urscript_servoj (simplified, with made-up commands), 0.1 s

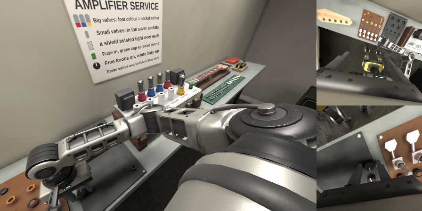R joints 58 14 -80 94 60 -94 -89, 385 3 16, 0 0 -100, 25 97 0, 40. L joints 165 9 -144 56 162 -115 26, 373 155 578, 0 0 -100, 0 -100 0, 110. Torso joints 485. Base. Head -48 38. Camera 98 -64 497, 53 -59 -61, -74 -67 0
right: servoj([1.0200, 0.2388, -1.3881, 1.6466, 1.0436, -1.6436, -1.5467])
right: rq_move(162)
left: servoj([2.8770, 0.1605, -2.5186, 0.9789, 2.8300, -2.0123, 0.4482])
left: rq_move(0)
set_torso([0.485])
set_base([0.000, 0.000, 0.0000])
set_head([-0.8368, 0.6613])

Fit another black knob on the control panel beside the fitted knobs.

right: servoj([1.0179, 0.2444, -1.3881, 1.6560, 1.0379, -1.6378, -1.5438])
right: rq_move(255)
set_base([0.000, 0.000, 0.0004])
